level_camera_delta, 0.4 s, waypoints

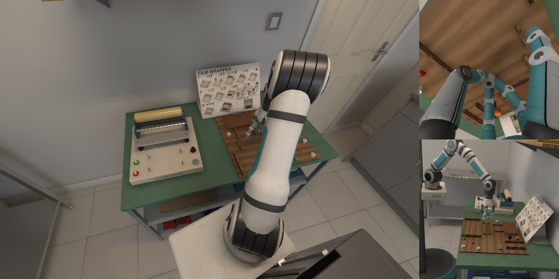R 275 691 639, 0 100 0, -21 0 98, 16, tips 0 -16 146, 89 -29 145, 9 13 146, -9 13 146, -90 -29 145. Base. Camera 819, 0 77 64, 100 0 0

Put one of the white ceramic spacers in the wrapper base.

R356500467500500501486t500510495i500500500m494491495r506494496l500500500 B500500500
